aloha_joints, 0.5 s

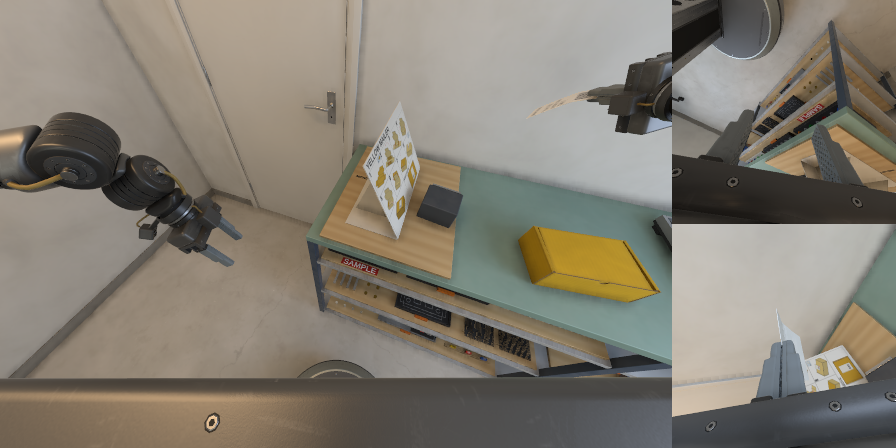R joints 107 81 -83 110 -51 -24 1, 612 -534 454, 93 -7 -36, -36 -35 -86, 0. L joints 97 58 -96 129 -65 14 77, 402 241 207, -5 -42 -90, 100 3 -7, 64. Torso joints 822. Base. Head 0 52. Camera 125 -1 651, 62 0 -79, 0 -100 0
[1.697, 1.021, -1.670, 2.257, -1.128, 0.243, 1.340, 0.59, 1.870, 1.410, -1.455, 1.914, -0.882, -0.422, 0.012, 0.00, 0.822, 0.000, 0.000, 0.000, -0.001, 0.908]

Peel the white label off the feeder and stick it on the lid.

[1.697, 1.023, -1.670, 2.257, -1.128, 0.242, 1.339, 0.59, 1.870, 1.408, -1.455, 1.916, -0.884, -0.426, 0.015, 0.00, 0.822, 0.000, 0.000, -0.195, -0.002, 0.907]
